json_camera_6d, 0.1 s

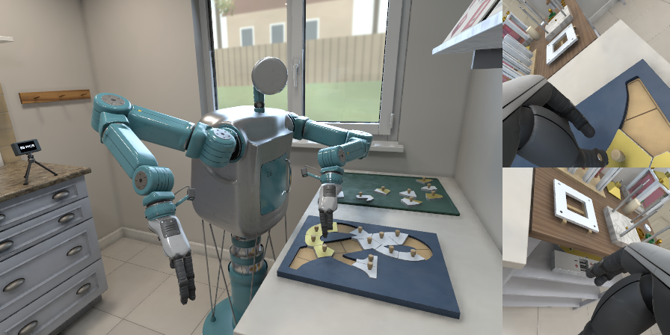R -153 241 640, 0 95 31, 49 27 -83, 96, tips 15 -12 123, 21 106 124, 4 106 125. L 218 186 871, 4 96 29, 23 -29 93, 9, tips 15 -30 125, 15 -64 125, 7 -43 71. Base. Camera 527, -4 -96 -28
{"right": {"position": [-0.153, 0.241, 0.640], "rotation": [0.871, -0.155, 0.466, 0.491, 0.271, -0.828], "gripper": 0.096, "thumb": [0.015, -0.012, 0.123], "index": [0.021, 0.106, 0.124], "middle": [0.004, 0.106, 0.125]}, "left": {"position": [0.218, 0.186, 0.871], "rotation": [-0.972, -0.028, 0.233, 0.231, -0.289, 0.929], "gripper": 0.009, "thumb": [0.015, -0.030, 0.125], "index": [0.015, -0.064, 0.125], "middle": [0.007, -0.043, 0.071]}, "base": [0.000, 0.000, 0.000]}

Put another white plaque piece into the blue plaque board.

{"right": {"position": [-0.153, 0.241, 0.640], "rotation": [0.871, -0.155, 0.466, 0.491, 0.270, -0.828], "gripper": 0.096, "thumb": [0.015, -0.012, 0.123], "index": [0.021, 0.106, 0.124], "middle": [0.004, 0.106, 0.125]}, "left": {"position": [0.218, 0.187, 0.871], "rotation": [-0.972, -0.027, 0.234, 0.231, -0.289, 0.929], "gripper": 0.009, "thumb": [0.015, -0.030, 0.125], "index": [0.015, -0.064, 0.125], "middle": [0.007, -0.043, 0.073]}, "base": [0.000, 0.001, -0.001]}
